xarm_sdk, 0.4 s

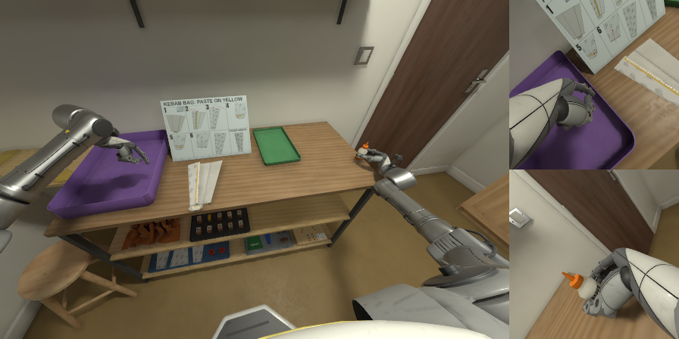R 671 -726 50, 89 41 -19, 38 -91 -15, 40, tips 13 19 134, 25 73 136, 7 77 135, -11 79 131. L 713 326 138, -35 -1 -94, -91 22 34, 0, tips 27 -84 102, 31 -119 131, 5 -43 69, -10 -41 64. Base. Head -14 44. Camera 135 -21 603, 69 -17 -70, -24 -97 0
right.set_servo_cartesian([671.4, -726.2, 50.4, -142.4, -76.2, -13.9])
right.set_gripper_position(326)
right.move_thumb(13.4, 18.9, 134.3)
right.move_index(24.8, 72.8, 135.6)
right.move_middle(6.5, 77.1, 135.4)
right.move_ring(-10.7, 79.1, 131.4)
left.set_servo_cartesian([712.6, 326.4, 137.8, 159.9, -4.7, -101.6])
left.set_gripper_position(0)
left.move_thumb(27.1, -84.4, 101.9)
left.move_index(30.9, -118.8, 131.4)
left.move_middle(5.5, -43.2, 69.2)
left.move_ring(-10.3, -40.8, 63.6)
base.move(0.0, 0.0, 0.0)
head.move(-13.7, 44.1)

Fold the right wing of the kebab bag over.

right.set_servo_cartesian([671.3, -726.2, 50.4, -142.4, -76.2, -13.9])
right.set_gripper_position(409)
right.move_thumb(12.8, 18.2, 134.3)
right.move_index(24.8, 83.8, 135.6)
right.move_middle(6.5, 84.1, 135.4)
right.move_ring(-10.7, 84.2, 131.4)
left.set_servo_cartesian([712.5, 326.5, 137.8, 159.9, -4.7, -101.6])
left.move_thumb(27.0, -84.6, 102.6)
left.move_middle(5.7, -43.4, 68.7)
left.move_ring(-10.4, -40.4, 63.9)
base.move(-0.1, -0.1, 0.0)
